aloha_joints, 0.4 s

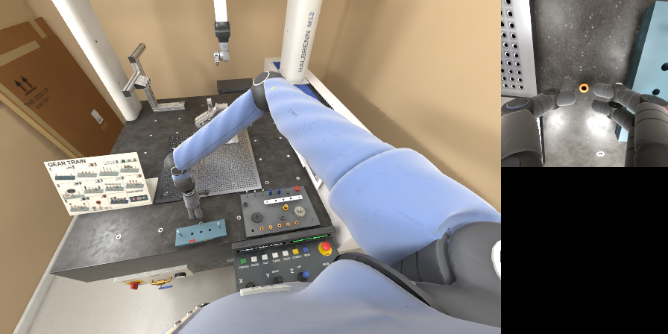R joints 87 3 -123 95 -57 -6 4, 639 118 15, 0 0 -100, -100 7 0, 25, tips 0 -25 158, 15 23 160, -15 23 160. Torso joints 922. Base. Camera 134 -25 872, 63 -19 -75, -28 -96 0
[1.513, 0.060, -2.155, 1.650, -0.988, -0.107, 0.078, 0.16, 0.000, -0.025, 0.158, 0.015, 0.023, 0.160, -0.015, 0.023, 0.160, 0.922, 0.000, 0.000, 0.000]

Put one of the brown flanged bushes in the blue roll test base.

[1.493, 0.052, -2.162, 1.627, -0.979, -0.115, 0.066, 0.16, 0.000, -0.024, 0.158, 0.015, 0.023, 0.160, -0.015, 0.023, 0.160, 0.922, 0.000, 0.000, -0.001]
